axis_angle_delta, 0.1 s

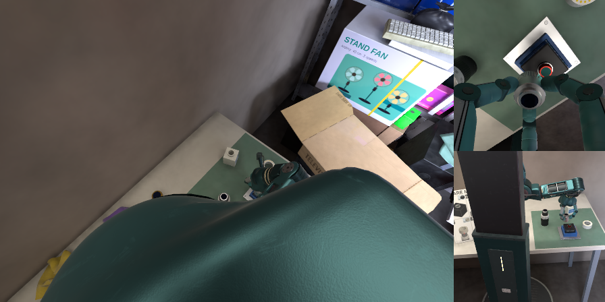R 195 -290 119, 1 0 -100, -87 -49 0, 32, tips 0 -24 152, 22 13 152, -20 12 152. Base. Camera 80 -39 915, 37 -28 -89, -61 -79 0

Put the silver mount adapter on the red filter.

position: -0.6 -1.8 -0.6; rotation: 0.08 0.12 -0.99 2.2; gripper: 1.7; thumb: 0.0 1.5 -0.6; index: -2.0 -0.9 -0.9; middle: 1.7 -0.9 -0.8
